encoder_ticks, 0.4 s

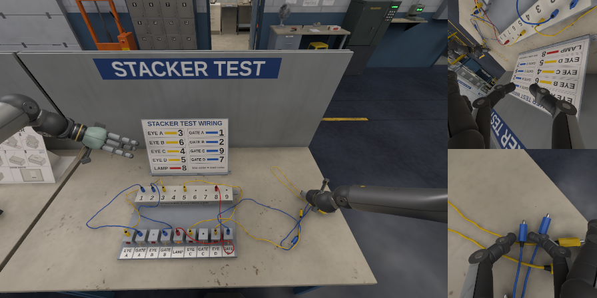R joints 71 55 -124 89 -16 -39 -130, 571 -432 17, 54 -25 -81, -45 -89 -3, 19, tips 0 -20 145, 23 102 129, 0 17 146, -23 102 129. L joints 79 63 -78 68 -69 40 -22, 614 364 314, 22 -73 -65, 61 62 -49, 23, tips 0 21 145, 23 -102 129, 0 -19 147, -23 -99 133. Torso joints 921. Base. Head 0 45. Camera 135 2 790, 70 0 -71, 0 -100 0
2861,2678,640,3064,1862,1604,567,19,0,-20,145,23,102,129,0,17,146,-23,102,129,2942,2768,1157,2824,1268,2503,1798,23,0,21,145,23,-102,129,0,-19,147,-23,-99,133,921,0,0,2048,2048,2560

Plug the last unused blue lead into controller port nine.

2857,2675,639,3057,1866,1611,567,11,0,-15,145,23,102,129,0,13,147,-23,101,131,2944,2766,1156,2822,1267,2502,1798,23,0,21,145,23,-102,129,0,-20,147,-23,-102,129,921,0,0,2048,2048,2561
